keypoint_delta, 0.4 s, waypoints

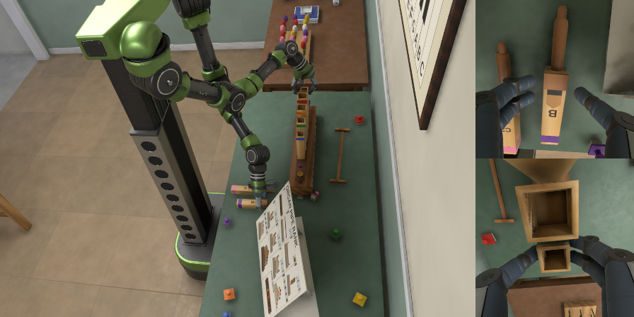R 124 1221 1395, -1 100 2, -99 -1 16, 30, tips 0 -24 145, 12 23 146, -12 23 146. L -108 1440 977, 0 100 0, -15 0 -99, 48, tips 0 33 146, 12 -32 147, -12 -32 147. Base. Camera 1481, -11 76 64, 99 14 0

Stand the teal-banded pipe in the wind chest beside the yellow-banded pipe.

R500500500514500498486500502t500491500i500509500m500509500 L501518501503500524496500473t500487500i500513500m500512500 B500500500
